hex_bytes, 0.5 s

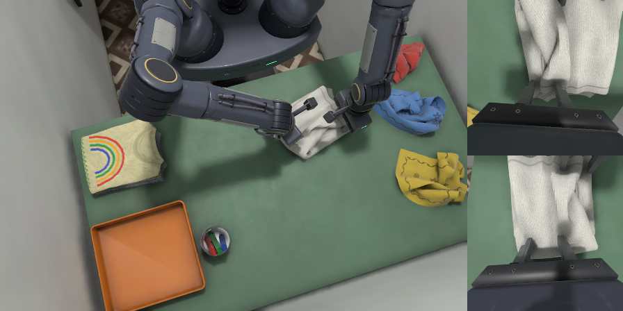R 159 961 330, 28 94 19, 56 0 -83, 50. L 314 953 349, 0 100 0, -38 0 93, 40. Base. Camera 984, 0 97 25, 100 0 0

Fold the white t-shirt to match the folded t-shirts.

8008008008008008008BE809802805800800800AC4800800800
